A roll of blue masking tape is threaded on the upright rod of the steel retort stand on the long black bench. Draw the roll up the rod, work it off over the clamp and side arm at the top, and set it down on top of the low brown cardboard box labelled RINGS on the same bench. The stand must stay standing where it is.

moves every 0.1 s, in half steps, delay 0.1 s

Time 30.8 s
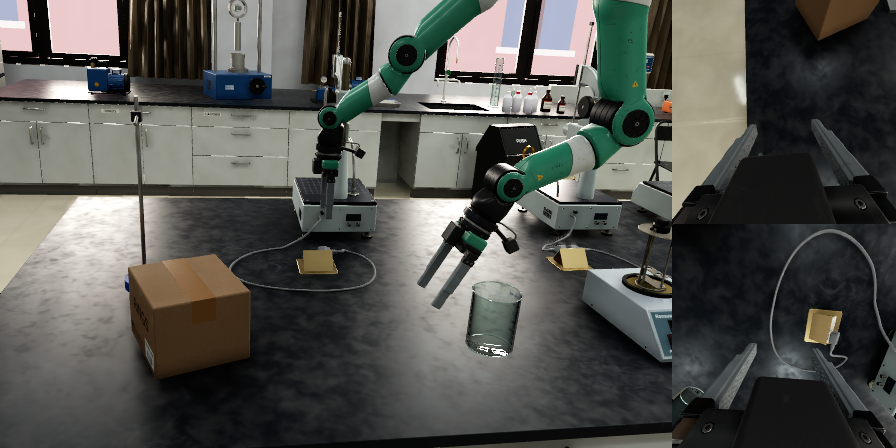C519 R503627630500600500484500599080e546523625 L553626510453588492484500599080e633540523

hold
B501499503
B502497512
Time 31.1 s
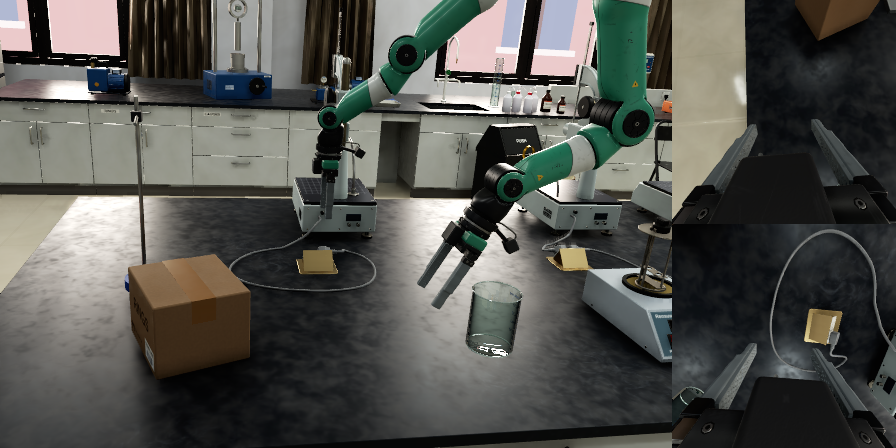C519 R503627630500600500484500599080e546523625 L553626510453588492484500599080e633540523

B505495525
B508493539
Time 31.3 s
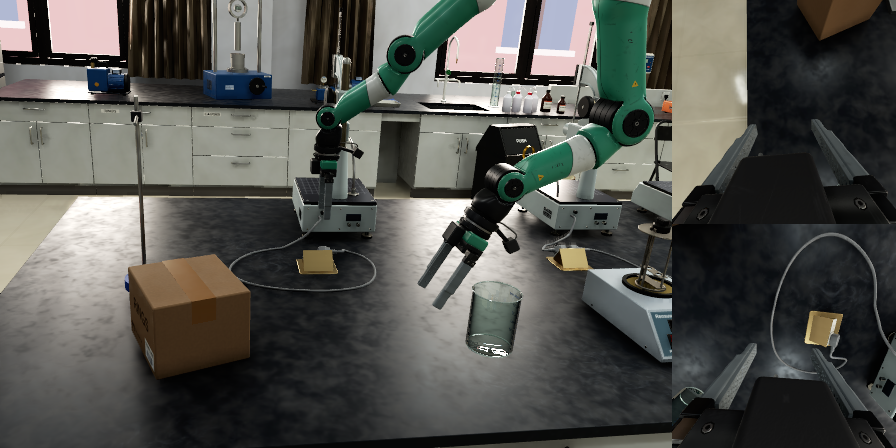C519 R501627629500600500482500598080e545523624 L553626510453588491482500598080e633540524

B510490550
B512488560
